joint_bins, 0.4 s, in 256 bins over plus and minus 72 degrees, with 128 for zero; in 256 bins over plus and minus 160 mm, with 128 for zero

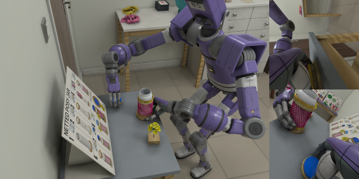R joints 88 36 -47 88 79 -75 -33, 573 -107 799, 0 0 -100, 35 94 0, 71, tips 15 4 124, 21 90 126, 4 90 125, -12 90 122. L joints 45 42 -29 124 67 -41 -90, 483 51 790, 79 -30 -53, 31 95 -8, 72, tips 5 -3 123, 14 -91 124, 3 -90 125, -12 -89 122. Torso joints 304. Camera 933 779 1588, -37 -70 -60, -88 47 0

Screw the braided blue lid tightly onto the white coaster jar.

128 128 128 128 128 128 128 174 128 132 128 128 125 128 128 124 128 128 124 128 128 128 128 128 128 128 128 151 128 125 128 128 129 128 128 129 128 128 128 128 128
